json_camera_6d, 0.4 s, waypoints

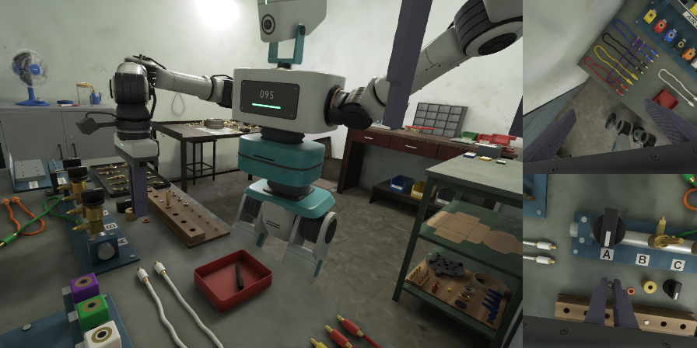R -274 80 604, -8 95 32, -66 -29 69, 11. L 205 -55 275, -8 95 32, -100 -7 -2, 128. Base. Camera 1195, 8 -94 -32
{"right": {"position": [-0.274, 0.080, 0.604], "rotation": [-0.746, 0.156, -0.647, -0.661, -0.285, 0.694], "gripper": 0.011}, "left": {"position": [0.205, -0.055, 0.275], "rotation": [0.000, 0.316, -0.949, -0.997, -0.072, -0.024], "gripper": 0.128}, "base": [0.000, 0.000, 0.000]}

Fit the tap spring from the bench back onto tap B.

{"right": {"position": [-0.323, -0.002, 0.581], "rotation": [-0.746, 0.157, -0.647, -0.661, -0.286, 0.694], "gripper": 0.000}, "left": {"position": [0.205, -0.055, 0.275], "rotation": [0.000, 0.316, -0.949, -0.997, -0.072, -0.024], "gripper": 0.128}, "base": [0.000, 0.000, 0.000]}
